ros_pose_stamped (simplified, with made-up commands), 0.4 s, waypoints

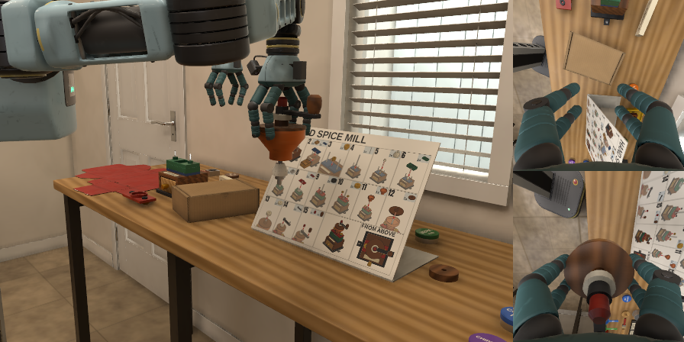R 490 -153 302, 0 0 -100, 92 39 0, 76, tips 19 -45 131, 19 47 131, -19 47 131, -19 -45 131. L 514 322 326, -2 0 -100, 89 46 -2, 50, tips 18 33 130, 19 -33 131, -19 -33 131, -19 33 131. Base. Camera 173 -938 406, 32 92 -21, 95 -32 1
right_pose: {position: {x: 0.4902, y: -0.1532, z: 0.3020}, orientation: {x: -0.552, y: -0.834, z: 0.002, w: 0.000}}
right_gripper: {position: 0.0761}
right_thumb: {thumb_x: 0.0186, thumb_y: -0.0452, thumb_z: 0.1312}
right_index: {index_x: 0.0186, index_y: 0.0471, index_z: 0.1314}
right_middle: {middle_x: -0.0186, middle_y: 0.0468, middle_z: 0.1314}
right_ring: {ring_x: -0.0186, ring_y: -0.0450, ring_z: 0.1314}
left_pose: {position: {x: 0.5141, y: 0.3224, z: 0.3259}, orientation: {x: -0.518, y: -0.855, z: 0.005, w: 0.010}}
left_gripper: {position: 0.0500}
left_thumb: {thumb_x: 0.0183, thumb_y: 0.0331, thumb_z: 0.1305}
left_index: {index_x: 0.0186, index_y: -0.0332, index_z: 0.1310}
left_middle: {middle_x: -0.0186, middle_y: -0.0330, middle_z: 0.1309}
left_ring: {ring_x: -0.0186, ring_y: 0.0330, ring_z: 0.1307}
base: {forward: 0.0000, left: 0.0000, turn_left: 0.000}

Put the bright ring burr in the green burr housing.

right_pose: {position: {x: 0.4902, y: -0.1579, z: 0.3026}, orientation: {x: -0.552, y: -0.834, z: 0.001, w: 0.000}}
right_gripper: {position: 0.0614}
right_thumb: {thumb_x: 0.0177, thumb_y: -0.0167, thumb_z: 0.1280}
right_index: {index_x: 0.0236, index_y: 0.0041, index_z: 0.1224}
right_middle: {middle_x: -0.0146, middle_y: 0.0047, middle_z: 0.1224}
right_ring: {ring_x: -0.0146, ring_y: -0.0050, ring_z: 0.1224}
left_pose: {position: {x: 0.5141, y: 0.3175, z: 0.3272}, orientation: {x: -0.518, y: -0.855, z: 0.003, w: 0.008}}
left_gripper: {position: 0.0498}
left_thumb: {thumb_x: 0.0183, thumb_y: 0.0325, thumb_z: 0.1305}
left_index: {index_x: 0.0186, index_y: -0.0335, index_z: 0.1311}
left_middle: {middle_x: -0.0186, middle_y: -0.0321, middle_z: 0.1310}
left_ring: {ring_x: -0.0186, ring_y: 0.0325, ring_z: 0.1307}
base: {forward: -0.0071, left: 0.0213, turn_left: -0.001}
